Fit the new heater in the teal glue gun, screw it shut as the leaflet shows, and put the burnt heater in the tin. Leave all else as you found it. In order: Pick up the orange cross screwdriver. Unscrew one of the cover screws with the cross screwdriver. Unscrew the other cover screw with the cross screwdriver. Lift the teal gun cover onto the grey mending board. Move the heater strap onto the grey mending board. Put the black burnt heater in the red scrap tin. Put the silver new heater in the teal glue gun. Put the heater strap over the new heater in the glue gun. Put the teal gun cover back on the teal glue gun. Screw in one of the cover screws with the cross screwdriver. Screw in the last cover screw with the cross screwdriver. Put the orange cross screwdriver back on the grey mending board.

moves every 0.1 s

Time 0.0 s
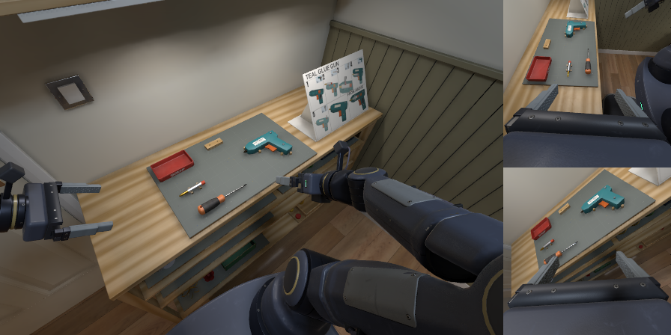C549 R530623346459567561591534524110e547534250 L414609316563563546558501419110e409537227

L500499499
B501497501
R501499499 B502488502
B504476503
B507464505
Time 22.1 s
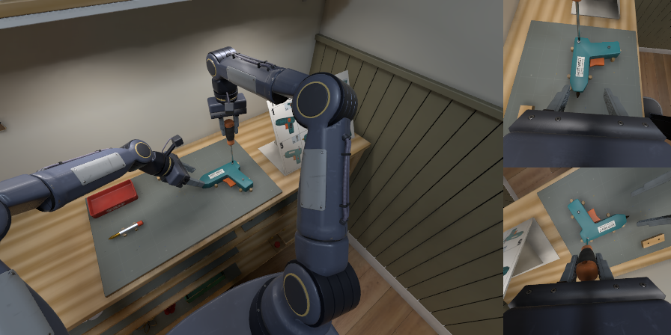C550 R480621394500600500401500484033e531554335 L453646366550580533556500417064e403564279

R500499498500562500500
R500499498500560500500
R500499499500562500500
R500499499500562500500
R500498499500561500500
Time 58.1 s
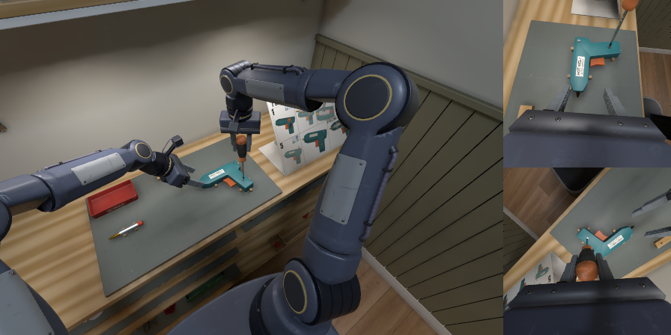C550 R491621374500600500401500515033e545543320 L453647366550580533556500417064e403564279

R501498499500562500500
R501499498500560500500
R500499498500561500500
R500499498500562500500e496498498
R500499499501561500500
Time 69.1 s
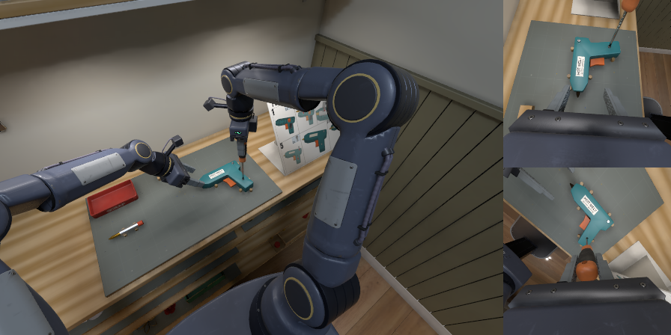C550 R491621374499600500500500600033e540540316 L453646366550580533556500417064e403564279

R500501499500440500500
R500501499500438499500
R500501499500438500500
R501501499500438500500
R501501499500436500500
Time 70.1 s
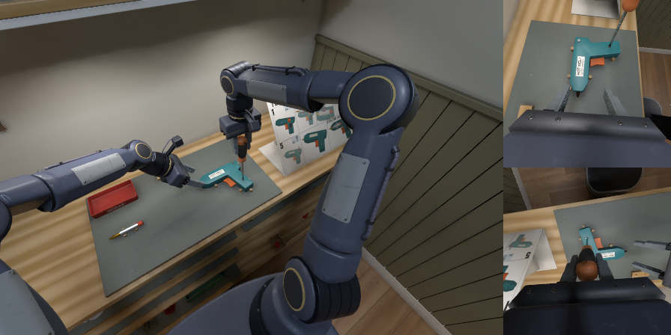C550 R491621374500600500420500440033e547545322 L453647366550580533556500417064e403564279

R500501499500438500500e508508508
R500501499500436500500
R500501498500436500500
R500501498500437500500
R501501498500438500500e508509508
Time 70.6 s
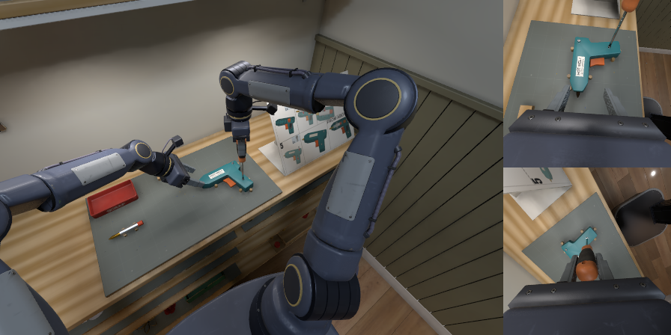C550 R491621374500600500520500402033e550548325 L453647366550580533556500417064e403564279

R501501498500437500500
R501501499500438500500
R501501499500438500500
R501501499500437500500e509512511
R501501498500441500500
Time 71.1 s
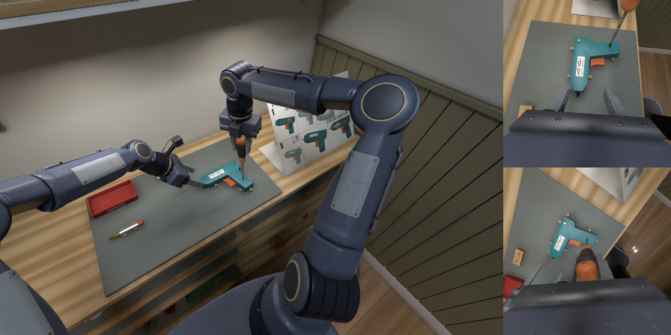C550 R491621374500600500597500475033e554552329 L453647366550580533556500417064e403564279

R501501499500462500500
hold
R501501499500497500500
hold
hold
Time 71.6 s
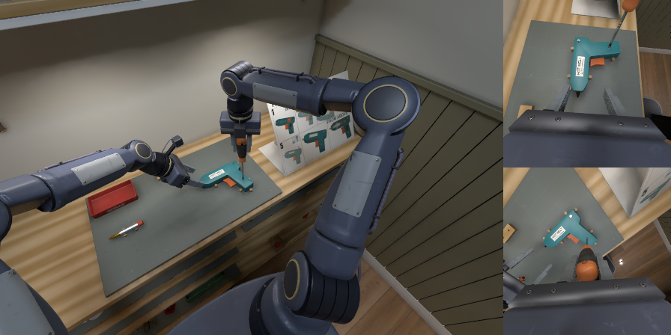C550 R491621374500600500600500497033e556554330 L453647366550580533556500417064e403564279

R500499499500502500500
R500496499500509500500
R500496499500527500500
R500497498500545500500
R499498498500554500500
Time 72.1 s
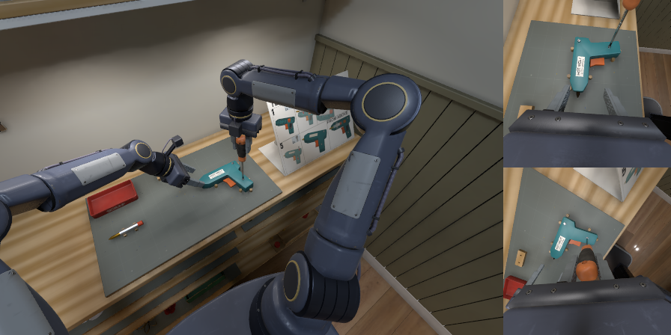C550 R491620374500600500588500452033e554552328 L453647366550580533556500417064e403564279

R500499499500557500500e493495496
R500499499500557500500
R500499499500556500500
R500498499500557500500
R500499499500556500500
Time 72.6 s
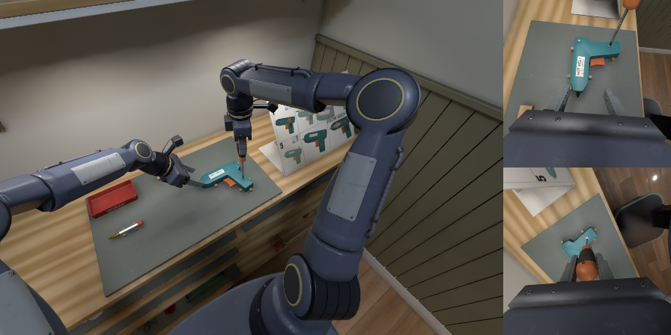C550 R491620374500600500505500400033e551548324 L453646366550580533556500417064e403564279

R500499499500557500500
R499499499500558500500
R500498499500557500500e495497499
R500499499500556500500
R501499499500556500500
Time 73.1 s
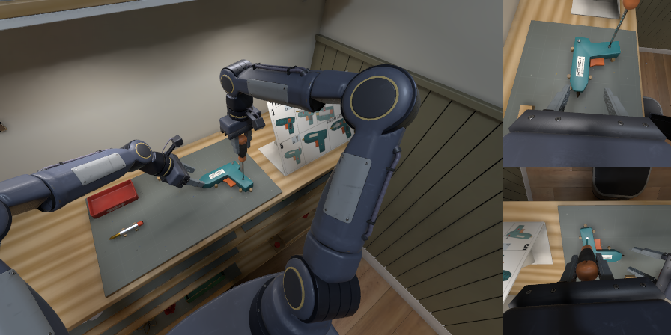C550 R491621374500600500416500445033e548545322 L453647366550580533556500417064e403564279

R500499499500556500500
R500499499500557500500
R500499499500554500500
R500501499500533500500
R500503499500509500500
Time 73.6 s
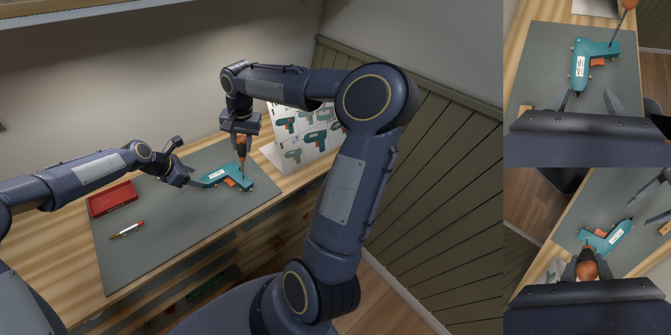C550 R491621374500600500403500523033e545543320 L453647366550580533556500417064e403564279

R500504499500478500500
R501502499500454500500
R500501499500443500500e508507507
R500501498500441500500
R500501498500440500500
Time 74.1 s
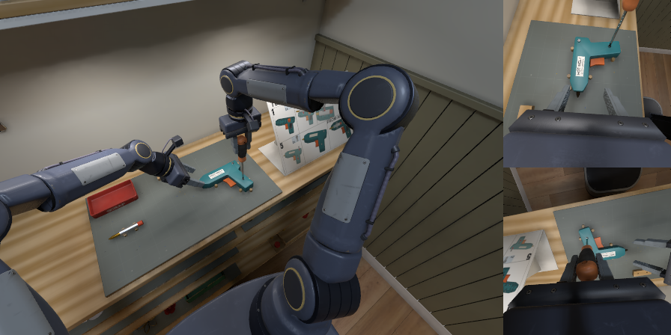C550 R491621374500600500419500442033e547545322 L453647366550580533556500417064e403564279

R500501498500439500500
R500502498500440500500
R500502498500439500500
R501502498500439500500e508509509
R501502499500440500500
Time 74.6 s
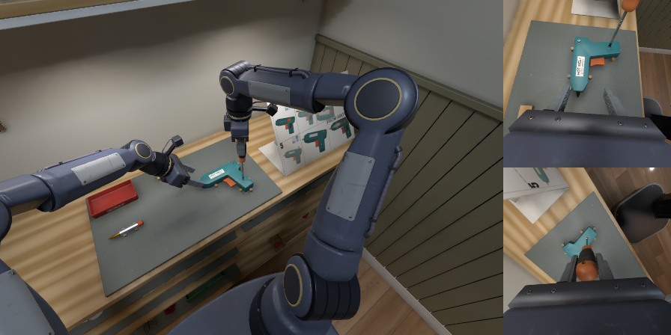C550 R491621374500600500512500401033e550548325 L453647366550580533556500417064e403564279

R501502499500440500500
R501502498500439500500
R501502498500439500500
R501502498500440500500e508512511
R501502499500440500500
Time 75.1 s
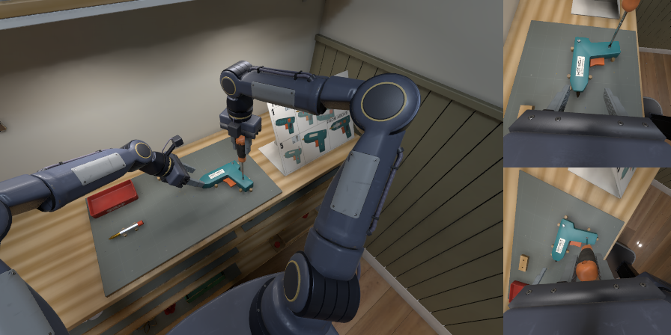C550 R491621374500600500593500464033e554552328 L453646366550580533556500417064e403564279

R501502499500440500500
R501502499500440500500
R501501499500442500500e507514511
R501501499500463500500
hold
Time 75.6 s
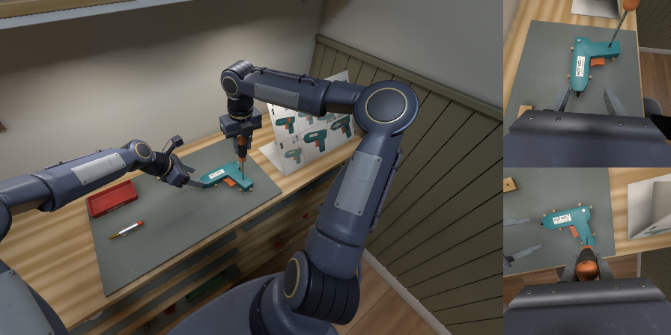C550 R491621374500600500588500547033e558557332 L453646366550580533556500417064e403564279

hold
hold
R500495498 L504502504
R502488500 L509505511
R508479506 L518511520
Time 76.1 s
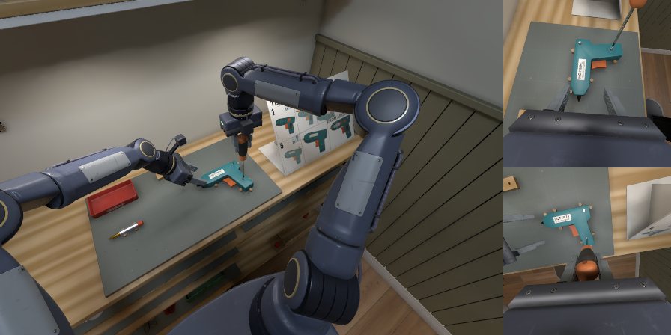C550 R492618374500600500588500547033e558556332 L455648369550580533556500417064e405566281

R515475512 L525515527
R516479512 L527518529
R512488509 L523518525501500500500
R506494504 L519519517
L514518510
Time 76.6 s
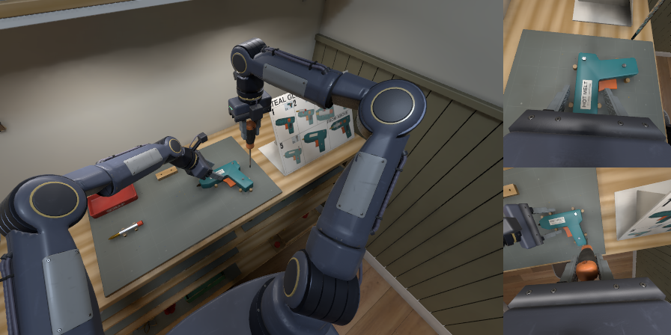C550 R498611379500600500588500547033e559555330 L467658382550580533555500417064e415576294

L509514505
L506510503
R500499499 L503505501
L501501500
hold
L500499499500500500460
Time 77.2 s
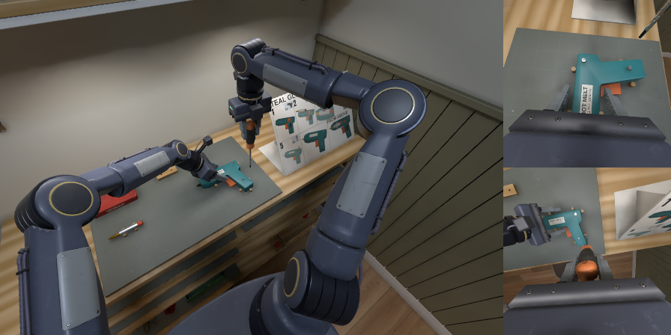C550 R498611379500600500588500547033e559555330 L470662384550580533556500417064e417580297

L500499499500500500460
L500499499500500500460
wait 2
L499499498500500500460
L499499498500500500490
L499499499500500500490
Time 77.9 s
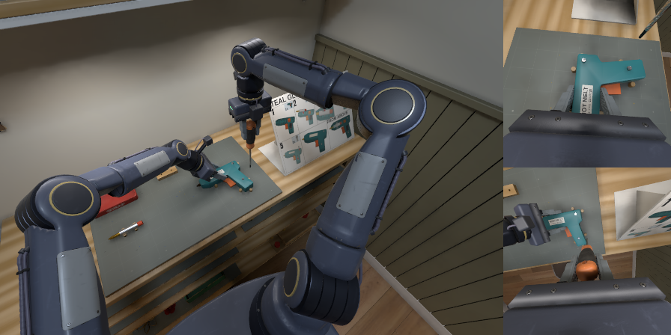C550 R498611379500600500588500547033e559555330 L470662383550580533556500417049e417580297

L500499499501500500490
L500497499
L500495499
L500493499
L500493499
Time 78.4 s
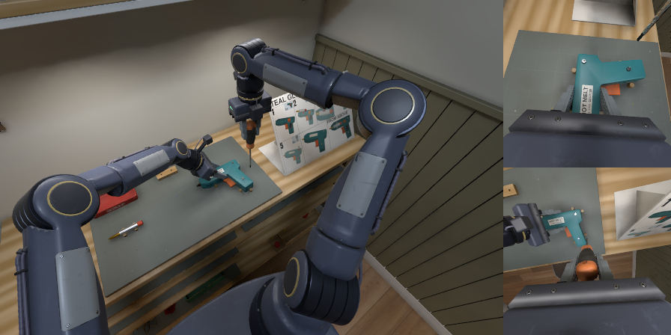C550 R498611379500600500588500547033e559555330 L470660384550580534556501417049e418579297

hold
hold
hold
L499499498500500499500
hold
R499498498
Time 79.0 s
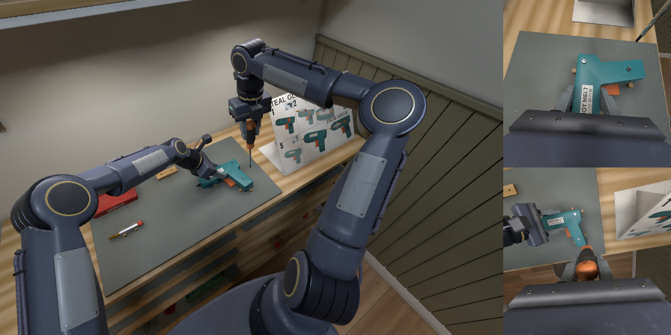C550 R498611379500600500588500547033e559555330 L469660383550580534556500417049e417579296

L500498499
R499499498
hold
hold
L499491498
L497484494
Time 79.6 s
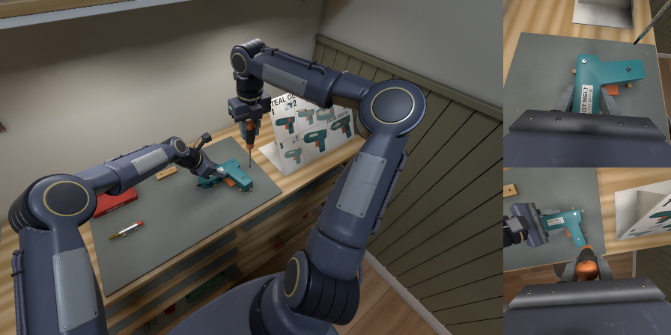C550 R497611379500600500588500547033e558555330 L469657383550580534556500417049e417578296

L488485479e484484485
L477493463e472480476
L470498454e466480470
L470500452e468483469
L470502451e470485467
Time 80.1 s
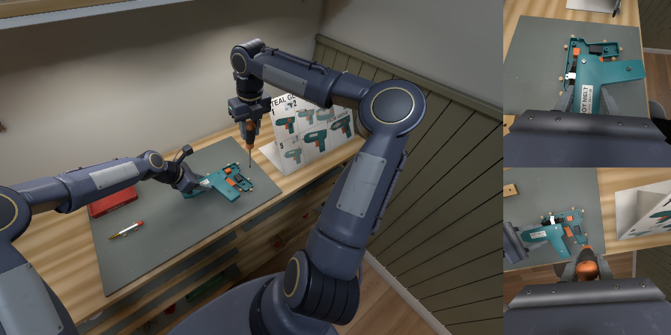C550 R498611379500600500588500547033e559555330 L457655364550580534556501417049e404568283

L471505453e471489468
L479516466e478501482
L488525480e485512497
L496524492e492514505
L498516497e497510506
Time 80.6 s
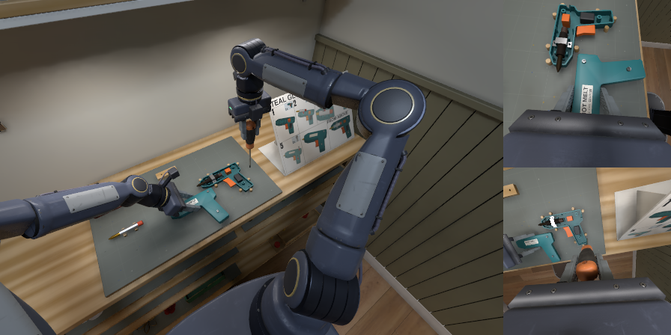C550 R498611379500600500588500547033e559555330 L449665351550580534556500417049e394569275

L500506499e499505504
Le500503502
hold
hold
L499499499500500500500
hold
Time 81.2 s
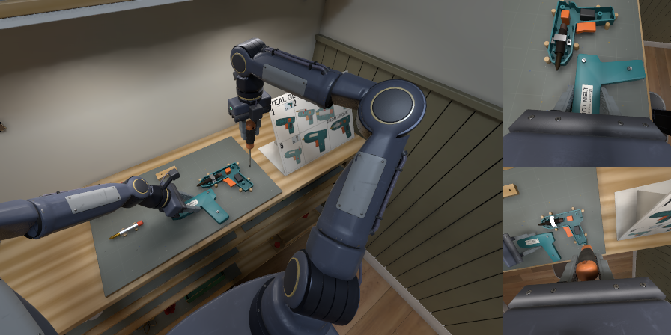C550 R498611379500600500588500547033e559555330 L449666351550580533556500417049e394569276

L500500499500500500513
hold
hold
hold
L500499499
hold
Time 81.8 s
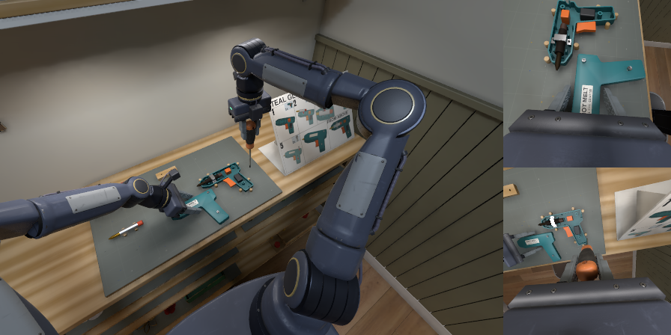C550 R498611379500600500588500547033e559555330 L449666351550580533556500417062e394570276

L500496499
L500491499
L501483503500500500472
L504475510500500501500
L508475522
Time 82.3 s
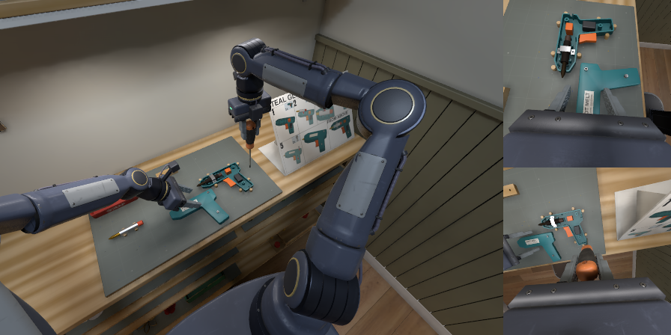C550 R498611379500600500588500547033e559555330 L450658355549580533556500417055e397566275

L511483533499500501500
L513491539499500501500
L514493540499500502500e521515527
L511494532e517514522
L508495521
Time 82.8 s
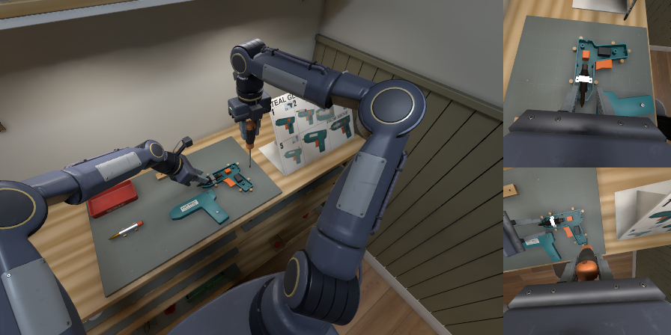C550 R498611379500600500588500547033e558555330 L456654373548582531555500417034e407570286

L504497511
hold
hold
L500499499
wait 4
L500498498
hold
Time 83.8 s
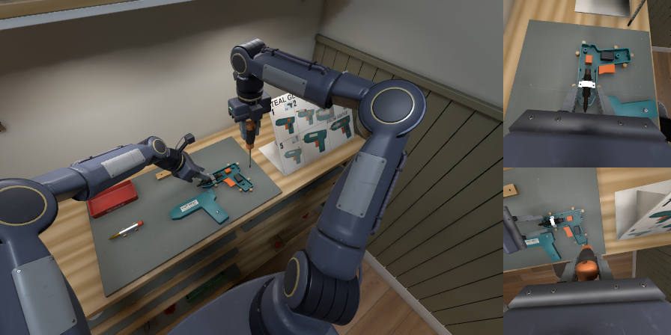C550 R498611379500600500588500547033e559555330 L457653375548582532556500417034e409571288

hold
hold
L503504501
L506510503
L509514504
L508514505
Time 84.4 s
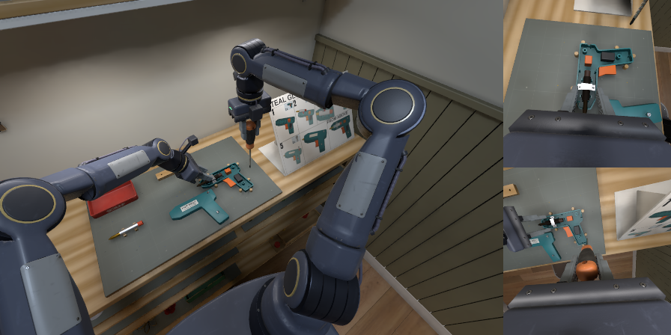C550 R498611379500600500588500547033e559555330 L459657376548582532555500417034e410574290

L507513504
L506510503
L503505501
hold
hold
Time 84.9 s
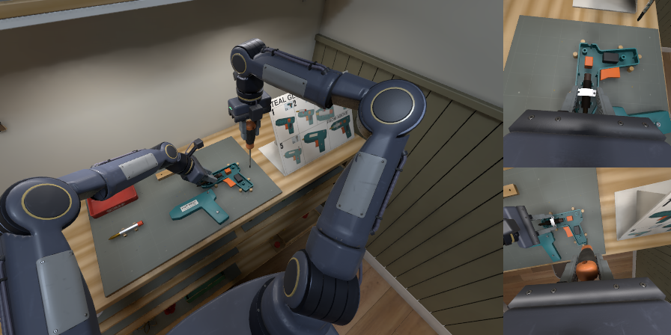C550 R498611379500600500588500547033e559555330 L462661378548582532556500417034e412577293

L500499499500500500466
hold
hold
hold
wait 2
L499498499
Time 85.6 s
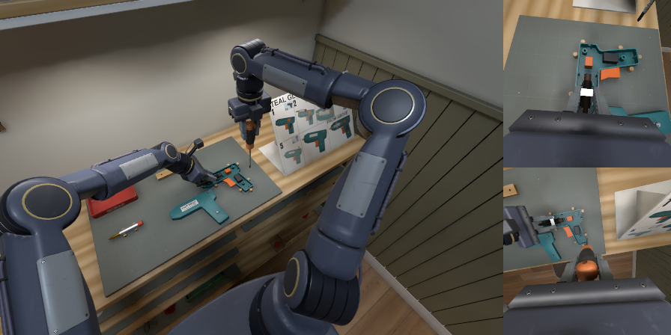C550 R498611379500600500588500547033e559555330 L462661378548582532556500417023e412577293

L499491498
L497485497
L484487490
L469492483
L457496477
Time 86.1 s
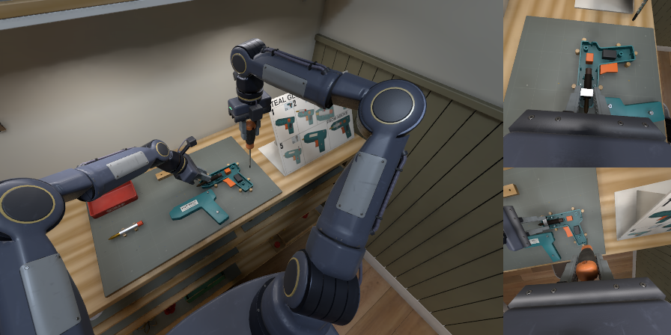C550 R497611379500600500588500547033e558555330 L455657375548582532556500417023e408573289

L453501475
L461511479e472505484
L477520487e481512493
L489520493e490512500
L496514497e496509503
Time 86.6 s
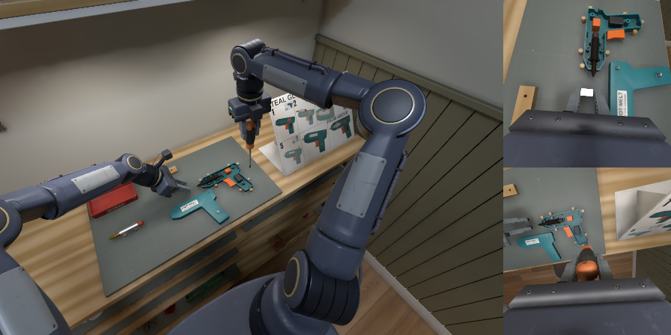C550 R498611379500600500588500547033e559555330 L439663367548582532556500417023e397575282

L500506499e499505502
hold
L500499499
hold
L500499499500500500510
L500499499500500500509
hold
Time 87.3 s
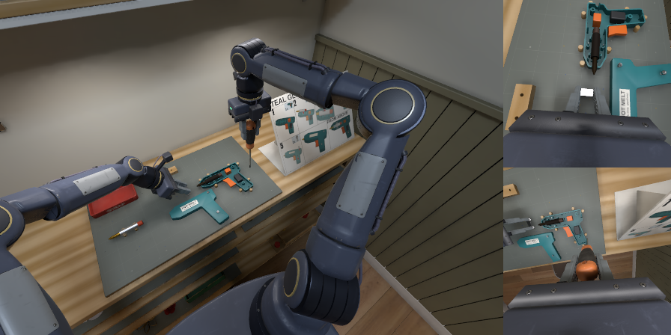C550 R498611379500600500588500547033e559555330 L439665367548582532556500417023e396576282

hold
hold
hold
L500498499
L500491499
L502483500500500500489
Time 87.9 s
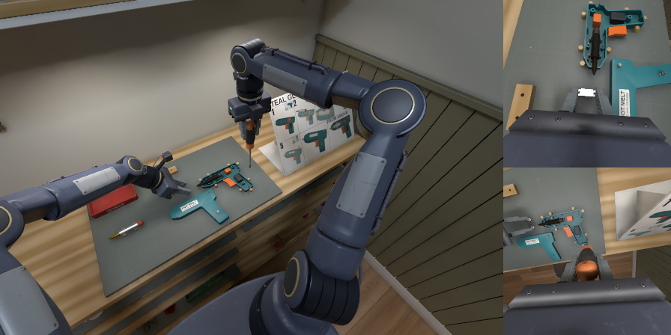C550 R498611379500600500588500547033e559555330 L439663367548582532556500417032e397575282

L514478506
L529478513500500501500
L541484520
L544492521
L535497516499500501500
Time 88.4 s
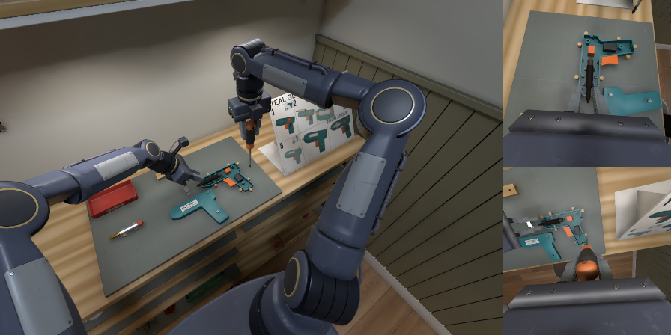C550 R498611379500600500588500547033e558555330 L454655374547583531555500417021e408572288

L522498510
L510498505
L503499501
hold
hold
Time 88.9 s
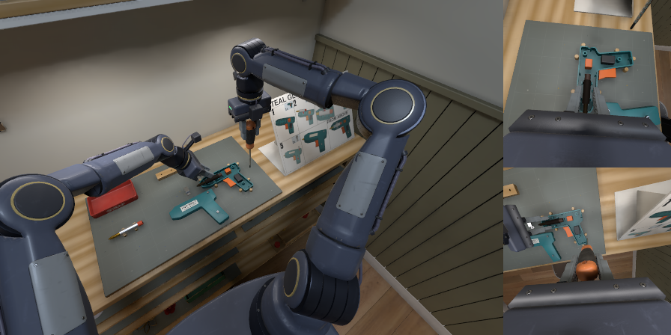C550 R497611379500600500588500547033e558555330 L460655377546583531556500417021e413572291

L503504500
L506510502
L508514504
L508514505
L507513504
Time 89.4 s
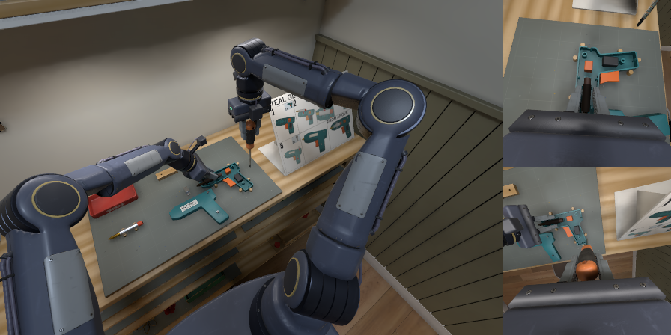C550 R498611379500600500588500547033e558555330 L464661380546583531555500417021e416576294

L505510502e500511506
L503505501501499500500
hold
hold
L500498498500500500479
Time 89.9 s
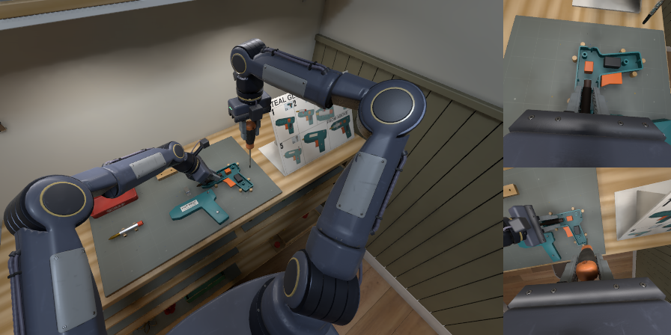C550 R497611379500600500588500547033e559555330 L465663380546583532556500417021e416578296

hold
L499499499
hold
hold
hold
L500498498
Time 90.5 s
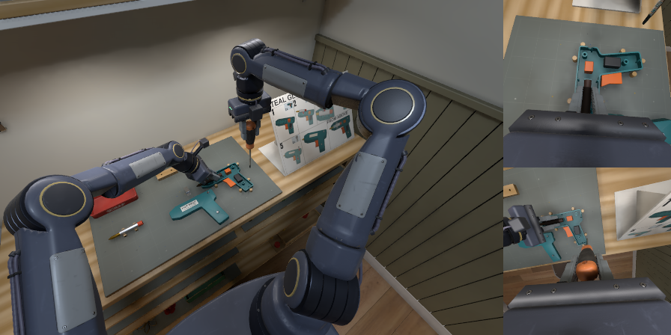C550 R497611379500600500588500547033e558555330 L465663380546583531556500417017e416578296

L500493499
L499486499
L493477497
L485473495500498500500
L469480492500496499500
